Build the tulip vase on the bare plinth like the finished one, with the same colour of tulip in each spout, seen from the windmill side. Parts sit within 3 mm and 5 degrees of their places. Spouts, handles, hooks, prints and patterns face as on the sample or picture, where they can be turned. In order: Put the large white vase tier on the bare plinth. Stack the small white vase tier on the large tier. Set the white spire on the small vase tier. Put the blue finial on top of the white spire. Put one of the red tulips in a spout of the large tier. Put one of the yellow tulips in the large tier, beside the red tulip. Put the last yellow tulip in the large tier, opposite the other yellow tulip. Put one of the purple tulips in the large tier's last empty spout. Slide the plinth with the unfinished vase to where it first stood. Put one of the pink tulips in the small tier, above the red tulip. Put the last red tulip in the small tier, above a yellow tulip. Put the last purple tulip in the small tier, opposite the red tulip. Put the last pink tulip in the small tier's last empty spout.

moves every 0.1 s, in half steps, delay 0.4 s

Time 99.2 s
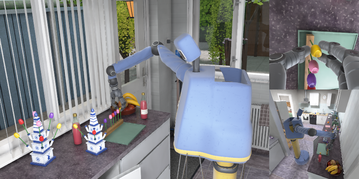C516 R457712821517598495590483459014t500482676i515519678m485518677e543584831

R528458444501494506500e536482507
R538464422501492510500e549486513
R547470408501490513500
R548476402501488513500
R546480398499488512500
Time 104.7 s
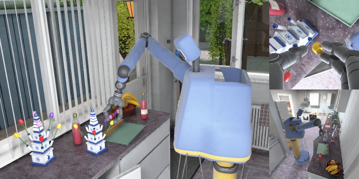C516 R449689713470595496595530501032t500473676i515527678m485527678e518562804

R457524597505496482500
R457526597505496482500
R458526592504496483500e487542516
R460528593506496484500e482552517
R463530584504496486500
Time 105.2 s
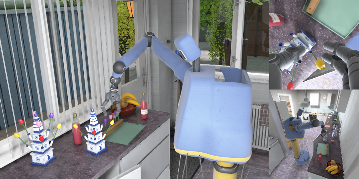C516 R444687730480598496598520504038t500469676i515530678m485530678e525563810

R470530571505496489500
R481524543504498493500
R491518518
R498508503503500499500
hold
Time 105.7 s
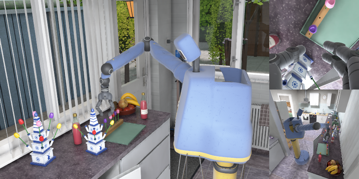C516 R433695756497600498600504509038t500469676i515530678m485530678e521573813

hold
R503510499
R502522501502498501500
R502538501
R501546498t500503500i500496500m500496500
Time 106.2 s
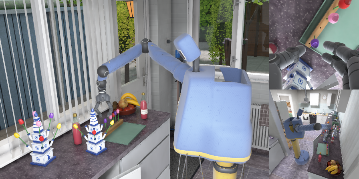C516 R430700763500600500600500510038t500469676i515530678m485530678e518575812

R502542497t500511500i500488500m500489500
R501528496m500489500e493532510
R502512497t500500501i500499500m500499500e498526511
Rt500503499i500497499m500496499e500514507
Rt500509497i500493498m500492498
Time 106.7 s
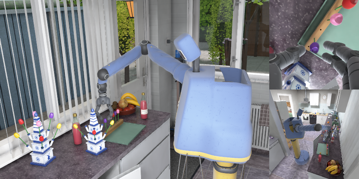C516 R430708764500600501599500511037t500469676i515529678m485529678e516579813

Rt500516494i500488496m500488496
Rt500512496
Rt500512496i500490497m500491497
hold
hold
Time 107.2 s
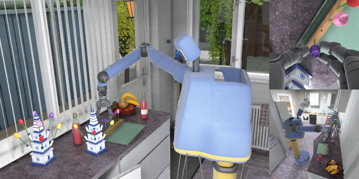C516 R430712764500600501599500511017t500479675i515519677m485519677e516583814

R502484497
R502468497
R502446497
R499428494497500501500
R486420486488500499500e514474497
R469426477476500496500e505486496
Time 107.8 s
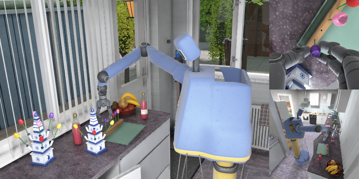C516 R430711764500600501599500511014t500481675i515518677m485517677e516583814

R456432468467500495500
R452442463463500494500
R451452462461500493500
R452456461461500493500
R460464463464500496500
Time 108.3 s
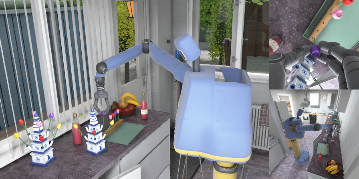C516 R427694761501600492599500511014t500481675i515518678m485517677e520576814

R467474466471502497500
R482488473481502497500
R492502480491500499500
hold
R502500494497500501500
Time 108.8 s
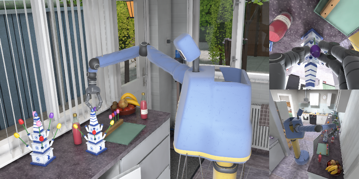C516 R413681750506590457599498511014t500481675i515518678m485517677e516582814

hold
hold
R502502494504500501500
R502506489509500501500
R500508486511500502500
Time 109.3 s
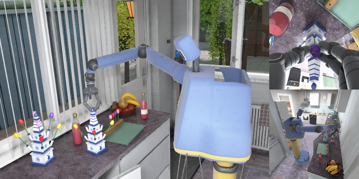C516 R411681747508587451599497511014t500481675i515518678m485517677e513586814

R501512484512498501500
R503516485
R504518483504500501500
R504520486
R506520484
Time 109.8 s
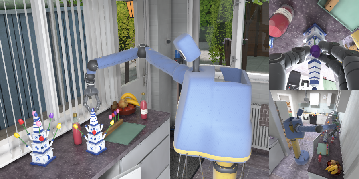C516 R411683746507589455599498511014t500481675i515518678m485517677e512585813

R504528479
R505532474
R506528477i500489496m500494498
R504516486e492510497
R502504494e495502497
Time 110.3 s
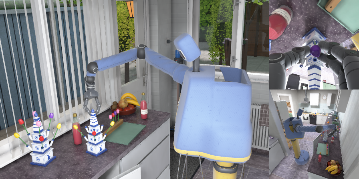C516 R411688743507591458599498511014t500481675i515518678m485517677e510587811

hold
R504496498
Ri500487495m500496499
R501496498
R499492504
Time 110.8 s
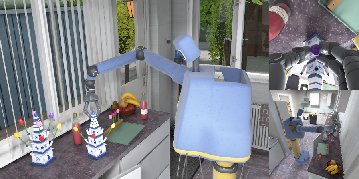C516 R412694739507591458599497511013t500482675i515519678m485515676e509589811

R498484513
R499480516502504497500
R501478513503508495500
R502482501504512493500
R504484493507516490500
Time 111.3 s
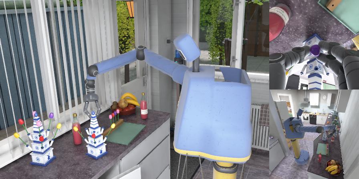C516 R412693740507591458599497511013t500482675i515518678m485516677e509589811

R506482487509520487500
R508478484511526483500
R508476484512530482500
R509476482512532482500
R508476484511532481500e478478468
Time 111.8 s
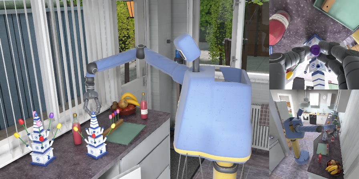C516 R412688743509592461600491500013t500482675i515518678m485516677e509587810

R508476484511530481500e479460460
R507478483512530482500e476466460
R507480483513530480500e477468458
R507488483513530480500e474474456
R504494483512530482500e475484462
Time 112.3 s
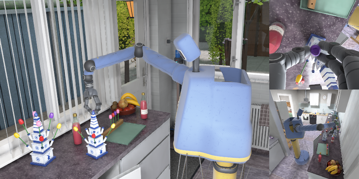C516 R414683739514593467593476471013t500482675i515518678m485516677e505582805

R503500485511528483500e475486462
R503502488510524485500e477486463
R502500489507518490500e479490469
R503500492504510493500
R503498495502504497500
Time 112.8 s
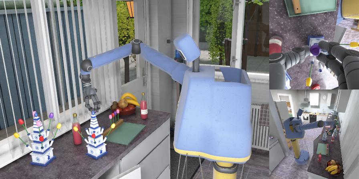C516 R415680736522593472575466444013t500482675i515518677m485516677e500574795

hold
hold
hold
R503506492499502502500
R502512487496502502500
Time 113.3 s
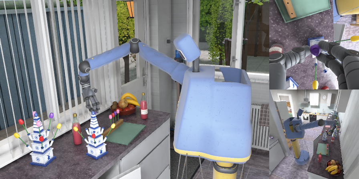C516 R415681734525593473565463434013t500482675i515518677m485516677e497571789

R502516487496502502500
R503518485496502502500
R504520486
R504518486
R503516485
R504520483
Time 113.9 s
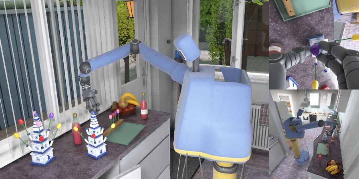C516 R415683733524593472565463434013t500482675i515518677m485516677e497573791

R503524481
R502524482
R503516485
R504508491
R503502495
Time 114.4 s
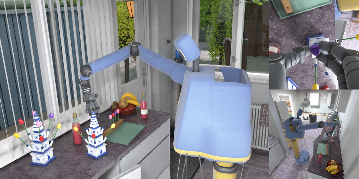C516 R415689730524593470565462434013t500482675i515518677m485516677e496578793

hold
hold
Rt500505498i500494498m500497499
R501500496t500499500i500499500m500499500
R501498496t500499500i500501500m500502500
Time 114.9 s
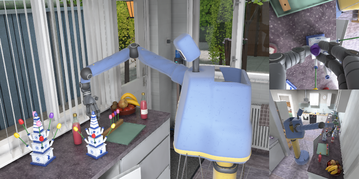C516 R416694727524593470565462434013t500482675i515518677m485516677e495581793

R502494497t500498500i500503500m500503500
R500486500t500497500i500504500m500504500
R498476503t500492500i500508500m500510500
R496464507502502501500t500491501i500509500m500511501
R501458510
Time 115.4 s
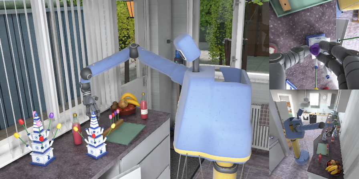C516 R415694727523593470565462434016t500480676i515520678m485517677e495581793

R524468507502508504500e528484523
R552486501506514506500t500498500i500501500m500502500
R582502497506522509500
R597512492507526512500
R604522488507528512500e580530585
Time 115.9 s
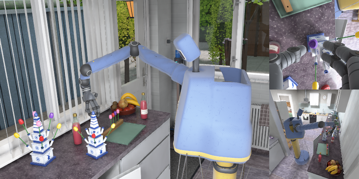C516 R415686729522593471564463433036t500470676i515529678m485528678e497577793

R605526483507528512500e575528572
R603528479507528512500e570526561
R600530476508530513500e559528552
R594532471508532513500e543520536
R587534467507532514500
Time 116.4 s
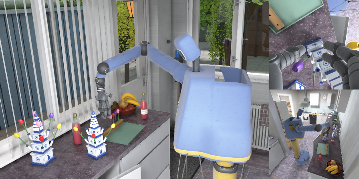C516 R438690728506596474550474418039t500469676i515530678m485530678e515580813

R574532461507532514500
R560532456508532513500
R546534449508532513500e448498463
R532534442508532513500e424494445
R517532439508530513500e407508431
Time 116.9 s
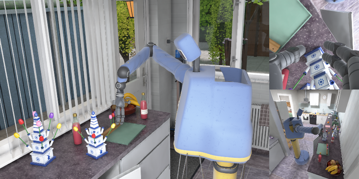C516 R460698722489597481530485406039t500469676i515530678m485530678e528585824

R503528437508528513500e398510418
R491526438507526512500e399502399
R480524436508524510500
R472524433508524510500
R466524432508524510500
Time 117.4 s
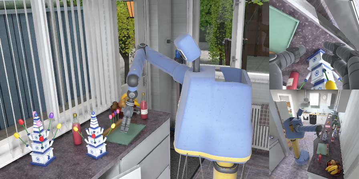C516 R470708708471596496499495400039t500469676i515530678m485530678e511585811

R461524433507524512500
R455530434507524512500e427510367
R446538433508524513500
R437548436508524513500e442520360
R430560453507524512500e461496361
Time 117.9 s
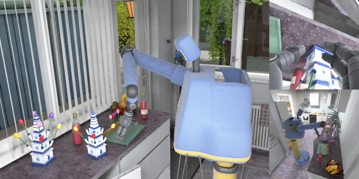C516 R462715691463592509476500403039t500469676i515530678m485530678e484584778

R431562478505518511500e477484386
R437556504503510507500e487506448
R453548519501504503500
R470532523
R484518516
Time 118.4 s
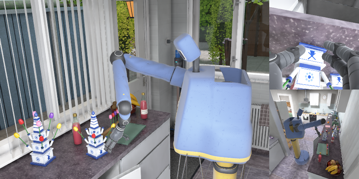C516 R445729677458587524455503411039t500469676i515530678m485530678e467586740

hold
hold
hold
R501498498
hold
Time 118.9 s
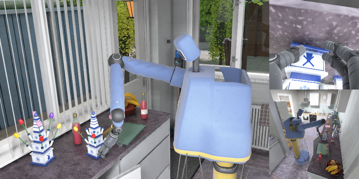C516 R436738681457586526452503412039t500469676i515530678m485530678e465589734

hold
hold
R501498498
hold
hold
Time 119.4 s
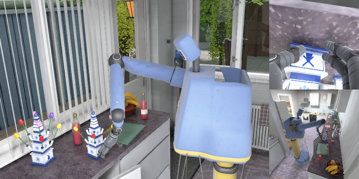C516 R436738681457586526452503412039t500469676i515530678m485530678e465590735

R501498498
R499498502
R498500503
R495500504
R494498506
R494498506
R494498506
R494500506
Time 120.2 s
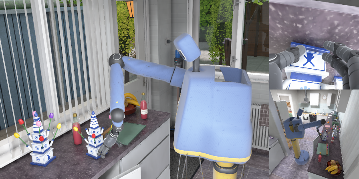C516 R435739682457586526453503412039t500469676i515530678m485530678e465590736

R494500506
R496498507
R494498508
R496498509
R497498508
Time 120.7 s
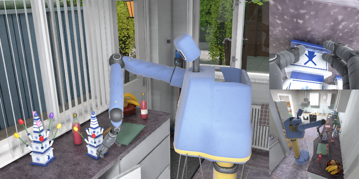C516 R433739684457586526452503412039t500469676i515530678m485530678e465590738

R497498508
R496498509e503498509
R496498509t500499501
R496496509
R497498508
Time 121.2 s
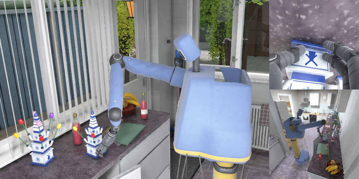C516 R432739687457586526453503412039t500469676i515530678m485530678e466591741

R494498508
R496498507
R497498508
R497498508
R496498509t500500499
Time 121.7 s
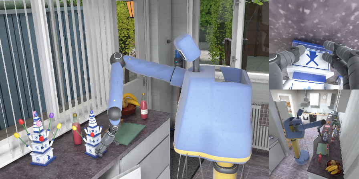C516 R430739690457586526453503412039t500468677i515530678m485530678e467590744

R496498509
R496498507
R496496507
R496496509
R496498509
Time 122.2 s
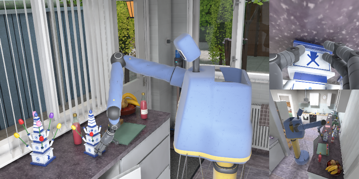C516 R429739692457586526453503412040t500468677i515530678m485530678e468590747

R496498507m500499500
R498498503
hold
hold
hold
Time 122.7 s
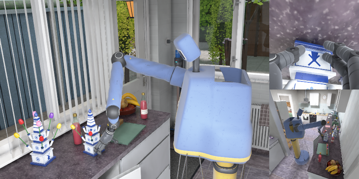C516 R428739695457586526453503412039t500468676i515530678m485530678e468590749

hold
R503496495
hold
R502496494
hold
hold
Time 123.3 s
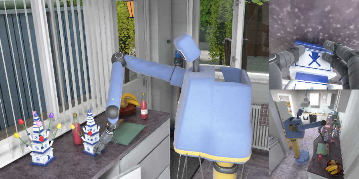C516 R427739696457586526452503412039t500468676i515530678m485530678e469590750

hold
R511494491
R522488481e498492484
R538480468e496486471
R551474459e496484463
R554472466500504500500e497482472
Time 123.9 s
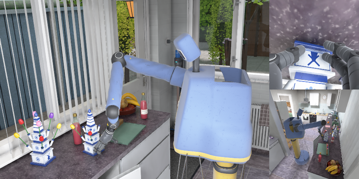C516 R427739695457586526452503412039t500468676i515530678m485530678e468590750

R555474486497508498500e504484493
R564470516493514496500e516478530
R573466546490518493500e531472566
R575462567488522492500
R574462576488526492500
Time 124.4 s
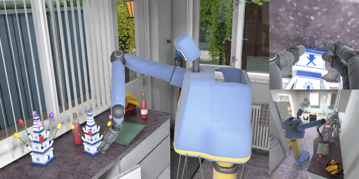C516 R437734688457586526452503412039t500468676i515530678m485530678e468585742

R568462582488528489500e562472616
R560462586488528489500e574472626
R549460588488528489500e588478635
R541460594488530489500e602484640
R526462594487530491500e609490633
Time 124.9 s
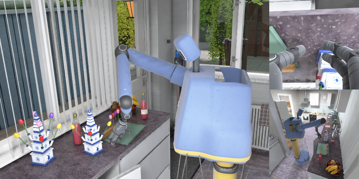C516 R456726701465590525438497422039t500468676i515530678m485530678e476577759

R512462594487528491500e615496627
R495460598487528491500e617500616
R479460599487528491500e612504599
R465462597488526492500
R452466593488524492500
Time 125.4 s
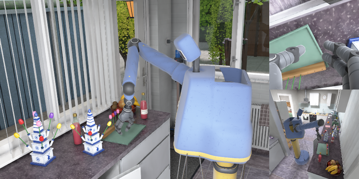C516 R468716725479596520419495441039t500468676i515530678m485530678e500571792

R443468589490524493500
R437468588490524493500e541514532
R436468585492522494500e526508519
R436470585492522494500e517508514
R442476579492520494500e506512509
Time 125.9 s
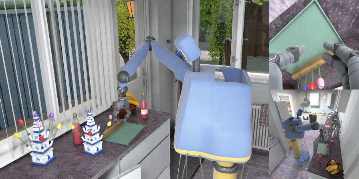C516 R462707752491599511407495463039t500468676i515530678m485530678e527572817

R452484569493518496500e498514506
R466494547497512498500e493514503
R482504524498506499500e492514502
R494504506500502500500
hold
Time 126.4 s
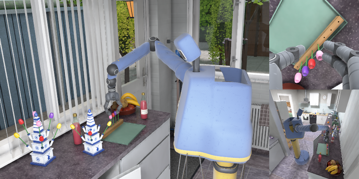C516 R445700775499600502401499484039t500468676i515530678m485530678e534574822

hold
R502498497
hold
R502506497
R502516497501502503500
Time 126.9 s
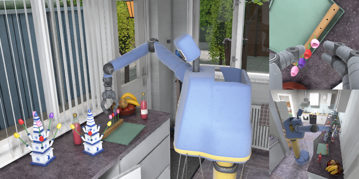C516 R440700783501600500401501490039t500468676i515530678m485530678e533576823

R502532494e496540514
R502546497t500501500i500499500m500499500e491558518
R501546498t500509500i500490500m500490500e488550514
R501532498t500511500i500489500m500488500
R503514495t500511500i500489500m500489500
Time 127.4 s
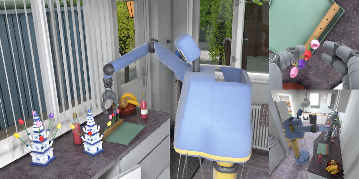C516 R440702783500600500400500490039t500468676i515530678m485530678e533577823

Rt500502499i500498499m500498499
Rt500506498i500495498m500495498
Rt500511496i500491497m500491497
Rt500513495i500490497m500490497
Ri500490497
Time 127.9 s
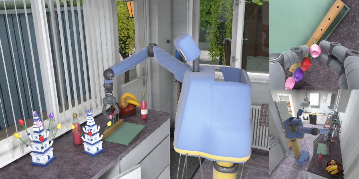C516 R440712783500600500400500490021t500477676i515521678m485521678e531586826

Rt500512496m500491497
hold
hold
R502488497
R499476497
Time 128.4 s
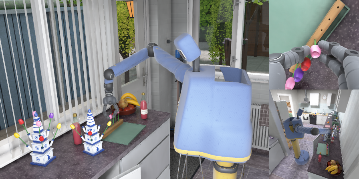C516 R440712782500600500400500490014t500481675i515518677m485517677e531586826

R499456497
R502436497
R502424482e508462488
R501424462503500499500e494458479
R501424438506500499500e481458471
R502426417507500500500e472456462
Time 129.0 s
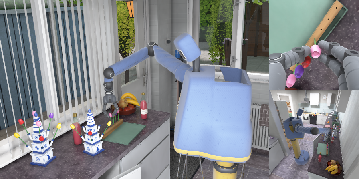C516 R440708782499600500400499490014t500481676i515518677m485517677e532584826

R502428407507500500500e467454456
R501432402507500500500e464430438
R501436402507500500500e462422427
R500434399507500500500e462434427
R496438398507500500500e459450432
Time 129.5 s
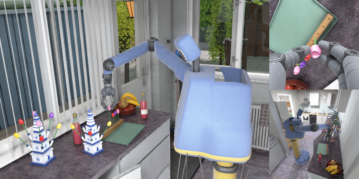C516 R440688771499600503400499490014t500481676i515518677m485517677e531572820

R493442399507498500500e462434412
R488444398507498500500e464426399
R486446395507500500500e462444402
R483450392509500501500e454462407
R479456395509500501500e452472406
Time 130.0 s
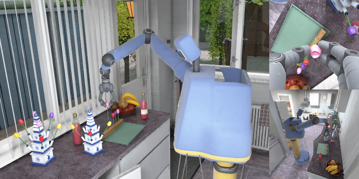C516 R440671745498599510400499490014t500481676i515518677m485517677e521554801

R472462395507500500500e451476400
R467468394507500500500e448482394
R461474392509500501500e447488388
R457480392509500501500e449494382
R453488394509500501500e450502380
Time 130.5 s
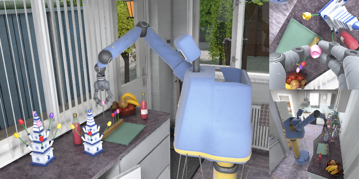C516 R435658718498598519401499490014t500481676i515518677m485517677e511539774

R455496398509500501500e453510380
R460512416508498503500e467504387
R469528441506498502500e485494396
R483532472503500502500e498488427
R494528494e498496467
